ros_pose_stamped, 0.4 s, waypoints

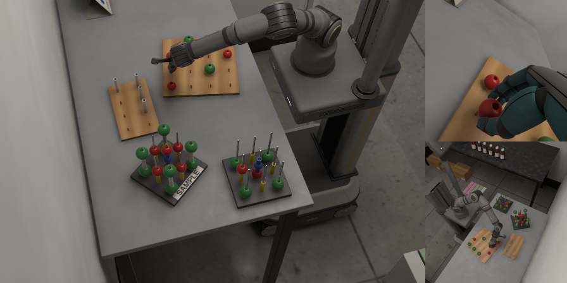R 514 -116 63, 20 -7 -98, -32 -95 0, 25, tips 13 21 104, 18 58 105, 4 59 106. Base. Camera 718 1083 1484, -15 -52 -84, -96 27 1
pose: {position: {x: 0.5138, y: -0.1164, z: 0.0625}, orientation: {x: 0.981, y: -0.162, z: 0.102, w: 0.017}}
gripper: {position: 0.0249}
thumb: {thumb_x: 0.0131, thumb_y: 0.0210, thumb_z: 0.1044}
index: {index_x: 0.0179, index_y: 0.0583, index_z: 0.1054}
middle: {middle_x: 0.0036, middle_y: 0.0587, middle_z: 0.1057}
base: {forward: 0.0000, left: 0.0000, turn_left: 0.000}

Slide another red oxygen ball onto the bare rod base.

pose: {position: {x: 0.4783, y: -0.0261, z: 0.1141}, orientation: {x: 0.990, y: -0.089, z: 0.105, w: 0.010}}
gripper: {position: 0.0103}
thumb: {thumb_x: 0.0139, thumb_y: 0.0332, thumb_z: 0.1014}
index: {index_x: 0.0174, index_y: 0.0495, index_z: 0.1033}
middle: {middle_x: 0.0041, middle_y: 0.0532, middle_z: 0.1042}
base: {forward: 0.0000, left: 0.0002, turn_left: 0.000}
